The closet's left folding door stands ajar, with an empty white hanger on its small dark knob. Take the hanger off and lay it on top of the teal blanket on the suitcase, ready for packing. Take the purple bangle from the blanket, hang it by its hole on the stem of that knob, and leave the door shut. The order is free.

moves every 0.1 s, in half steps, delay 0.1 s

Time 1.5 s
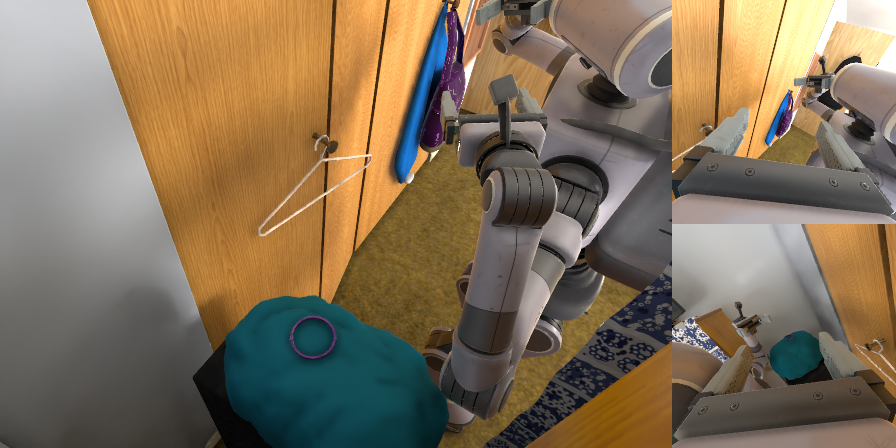C548 R580577451431508428434535567094e627624541 L558580388508506599599487493094e558646312

hold
R500494500 L500494500
R500480500e500480500 L500480500e500480500
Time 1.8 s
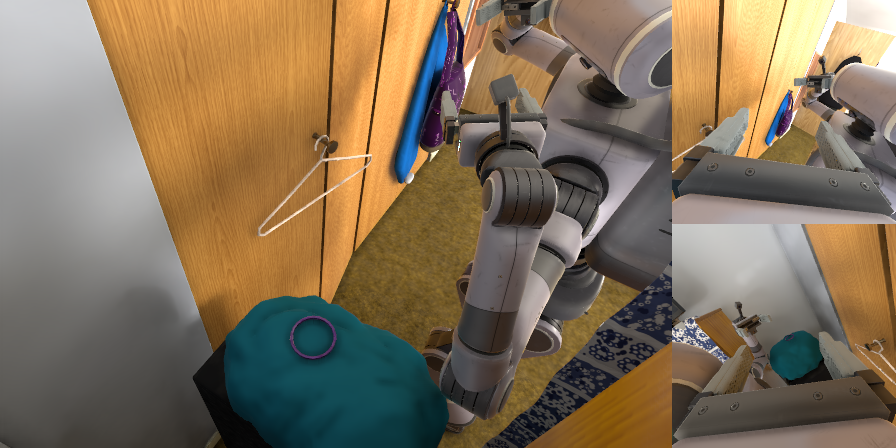C548 R580577451431508428434535567094e627624541 L558580388508506599599487493094e558646312

R500464500e500464500 L500466500e502466500
R500458500e502458500 L500458500e502458502
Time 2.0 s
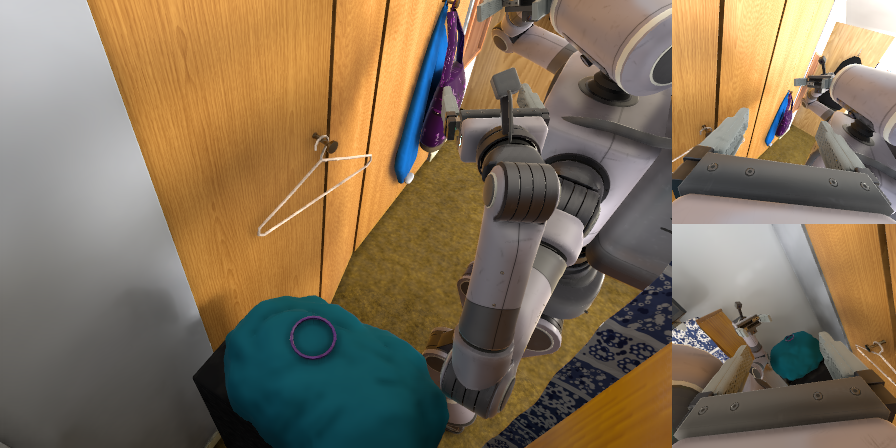C548 R580574451431508428434535567094e627622541 L558577388508506599599487493094e557644311

R500464500e502464500 L500464500e500464502
R500476500e502474500 L500474500e500474500
